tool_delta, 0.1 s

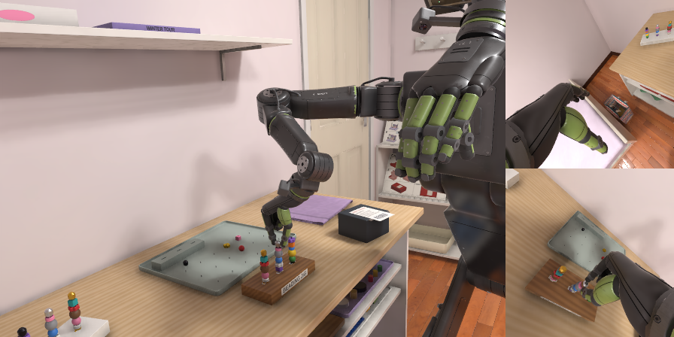R 35 396 918, 0 100 0, -78 0 62, 6, tips 16 31 125, 15 59 127, 7 44 71, -10 41 63, -21 41 57. L 213 108 458, 0 100 0, 85 0 53, 96, tips 15 12 123, 21 -106 124, 4 -106 125, -13 -107 122, -28 -104 102. Base. Camera 511, -2 22 97, 100 7 0

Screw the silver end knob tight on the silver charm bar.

R500500500500500500502t493500500i507503499m500500499r500500500l499500499 L500500500500500500500 B500500500
